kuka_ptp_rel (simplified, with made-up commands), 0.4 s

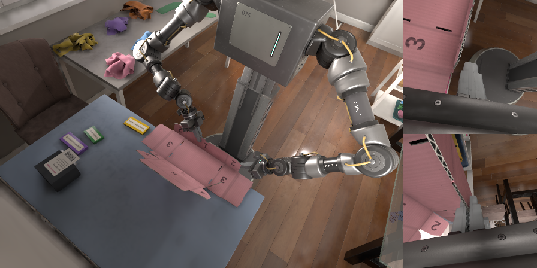R joints 35 32 -73 112 -51 -32 43, 351 -42 64, 6 57 -82, -99 -3 -10, 3. L joints 59 52 -125 109 -4 -1 -141, 323 188 34, 3 -70 -71, -100 -6 1, 0. Torso joints 852. Base. Camera 961 304 1016, -53 -30 -79, -60 79 10

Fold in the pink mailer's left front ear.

R: PTP_REL {A1 0.00, A2 -0.05, A3 -0.03, A4 0.09, A5 -0.04, A6 -0.15, A7 0.09}
R: GRIP(0.0)
L: PTP_REL {A1 -0.50, A2 -0.62, A3 0.10, A4 0.62, A5 0.17, A6 -0.92, A7 -0.85}
